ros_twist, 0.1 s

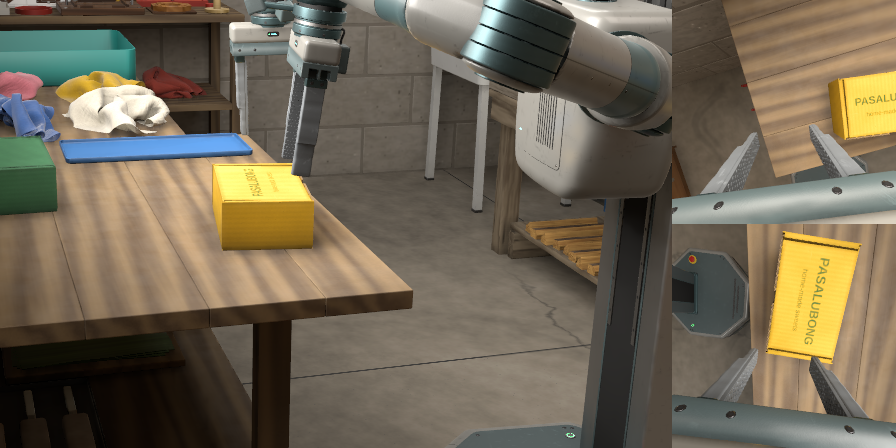R 541 -110 142, -4 1 -100, 100 -2 -4, 82. L 561 224 174, 13 0 -99, -2 -100 -1, 80. Base. Camera 816 1655 549, -20 -93 -30, -98 20 3

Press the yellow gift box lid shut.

right_twist: {linear: {x: 0.017, y: -0.167, z: 0.079}, angular: {x: -0.04, y: -0.06, z: 0.00}}
right_gripper: {position: 0.082}
left_twist: {linear: {x: 0.000, y: 0.000, z: 0.000}, angular: {x: 0.00, y: 0.00, z: 0.00}}
left_gripper: {position: 0.080}
cmd_vel: {linear: {x: 0.000, y: 0.000}, angular: {z: 0.00}}
